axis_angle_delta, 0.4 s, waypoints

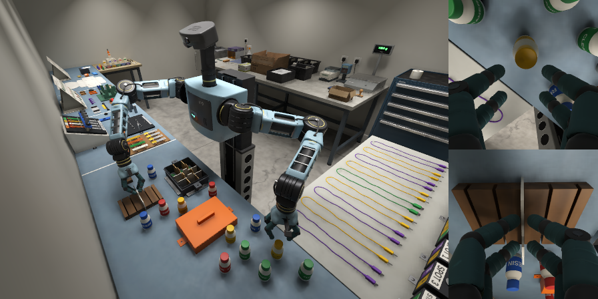R 485 -31 69, 0 30 -96, -100 0 0, 7, tips 19 -11 131, 19 12 131, -19 12 131, -19 -12 131. L 161 551 108, 0 0 -100, 71 -71 0, 41, tips 19 29 131, 19 -29 131, -19 -29 131, -19 29 131. Base. Camera 563 776 768, -49 -65 -57, -79 62 -3

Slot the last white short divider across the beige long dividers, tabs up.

right position: 0.0 0.0 -0.1; rotation: 0.11 -0.06 0.99 0.8; gripper: 0.0; thumb: 0.0 0.4 0.0; index: 0.0 -0.5 0.0; middle: 0.0 -0.4 0.0; ring: 0.0 0.6 0.0
left position: 0.0 0.0 0.0; gripper: 4.2; thumb: 0.0 0.0 0.0; index: 0.0 0.0 0.0; middle: 0.0 0.0 0.0; ring: 0.0 0.0 0.0
base: 0.0 0.0 0.0
